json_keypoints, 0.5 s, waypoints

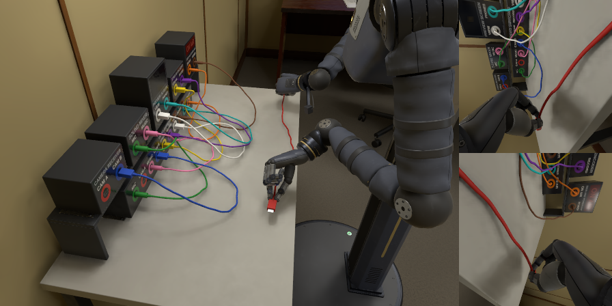R 272 -384 45, 4 -76 -65, 100 1 5, 0, tips 14 38 124, 16 56 125, 7 44 67, -10 42 60, -21 41 54. L 267 198 46, 10 75 -65, -99 9 -5, 0, tips 14 -38 125, 16 -55 126, 7 -44 67, -10 -42 60, -22 -41 54. Base. Camera 266 829 673, 15 -78 -61, -98 -18 0
{"right": {"points": [267.5, -292.8, 122.9, 262.2, -383.6, 44.0, 282.1, -383.4, 45.0], "thumb": [14.4, 38.3, 123.8], "index": [16.2, 55.9, 125.0], "middle": [6.8, 43.6, 67.0], "ring": [-10.0, 42.0, 59.9], "little": [-21.2, 40.6, 54.0]}, "left": {"points": [255.0, 108.1, 124.4, 257.5, 199.0, 45.3, 277.4, 197.1, 46.4], "thumb": [14.2, -38.2, 125.1], "index": [16.0, -55.1, 126.4], "middle": [6.6, -44.4, 67.0], "ring": [-9.6, -41.9, 60.0], "little": [-21.6, -40.7, 54.4]}, "base": [0.0, 0.0, 0.000]}

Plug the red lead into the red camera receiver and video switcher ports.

{"right": {"points": [277.4, -289.6, 125.4, 270.7, -380.9, 47.0, 290.9, -380.8, 47.8], "thumb": [15.4, 42.7, 122.7], "index": [16.1, 52.4, 123.9], "middle": [6.7, 44.0, 66.3], "ring": [-10.1, 41.9, 60.1], "little": [-20.8, 40.6, 53.9]}, "left": {"points": [262.9, 106.0, 127.2, 265.6, 196.8, 48.1, 285.6, 195.0, 49.2], "thumb": [15.3, -45.7, 123.0], "index": [16.9, -46.4, 124.5], "middle": [6.6, -44.4, 67.1], "little": [-21.2, -40.8, 53.7]}, "base": [-0.1, 0.0, 0.000]}
